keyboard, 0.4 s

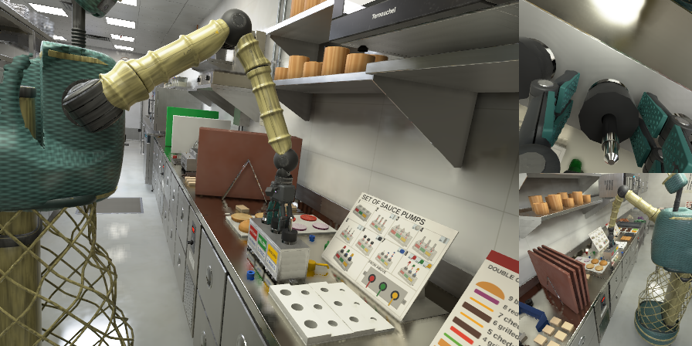R 111 396 1161, 0 100 -1, -52 1 85, 66. Base. Camera 544, 2 19 98, 99 -11 0

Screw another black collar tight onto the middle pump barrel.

> w1 q47
